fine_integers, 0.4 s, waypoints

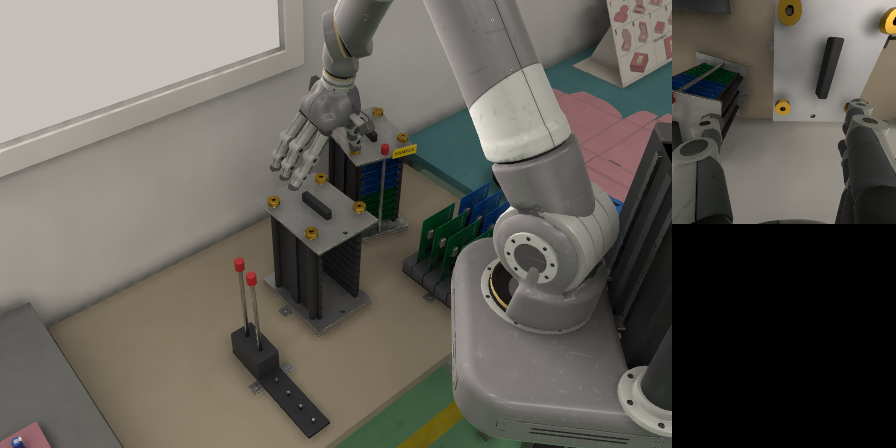R 410 -433 1072, 17 -7 -98, 67 74 7, 152, tips 0 -92 176, 30 90 180, 0 89 178, -30 90 178. Base. Camera 265 623 1826, 8 -75 -66, -99 -12 1
41034,-43323,107160,10774,27516,-39,15230,0,-9176,17622,3035,8995,18025,0,8929,17825,-3034,9014,17799,0,0,0

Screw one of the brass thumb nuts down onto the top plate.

49795,-36891,106787,10993,28231,3231,15230,0,-9320,17567,3034,9333,17798,0,9026,17786,-3034,9091,17781,1,0,-4
